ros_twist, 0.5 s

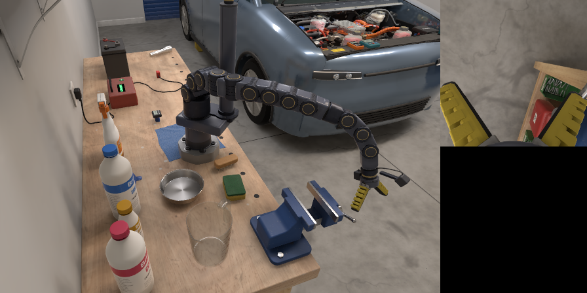R 77 632 79, 23 31 -92, 83 -56 2, 88. Camera 820 480 765, -71 -33 -62, -43 90 1

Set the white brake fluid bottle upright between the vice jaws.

twist: {linear: {x: -0.016, y: -0.024, z: 0.153}, angular: {x: 0.01, y: 0.02, z: -0.07}}
gripper: {position: 0.056}
